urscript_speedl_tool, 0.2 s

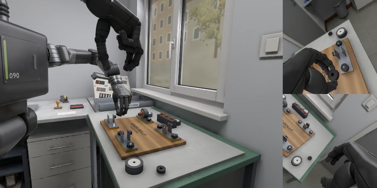R -53 -12 345, 0 100 0, 81 0 58, 37, tips 15 21 124, 24 72 125, 6 73 125, -10 40 66, -22 39 59. L -98 198 691, 0 100 -1, -63 1 78, 20, tips 15 -29 124, 24 -65 125, 6 -61 125, -10 -43 56, -22 -42 51. Base. Camera 335, 0 15 99, 100 -2 0

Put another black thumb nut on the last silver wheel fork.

speedl(in_tool([0.004, -0.002, -0.002, 0.00, 0.00, 0.00]), a=5) # right
rq_move(157) # right
set_thumb([0.000, 0.000, 0.000]) # right
set_index([0.000, 0.000, 0.000]) # right
set_middle([0.000, 0.000, 0.000]) # right
set_ring([0.000, 0.000, 0.000]) # right
set_little([0.000, 0.000, 0.000]) # right
speedl(in_tool([-0.011, 0.204, 0.122, -0.01, -0.02, 0.57]), a=5) # left
rq_move(242) # left
set_thumb([0.000, 0.000, 0.000]) # left
set_index([0.000, 0.000, 0.000]) # left
set_middle([0.000, 0.000, 0.000]) # left
set_ring([0.000, 0.000, 0.000]) # left
set_little([0.000, 0.000, 0.000]) # left
set_base([0.000, 0.000, 0.00])
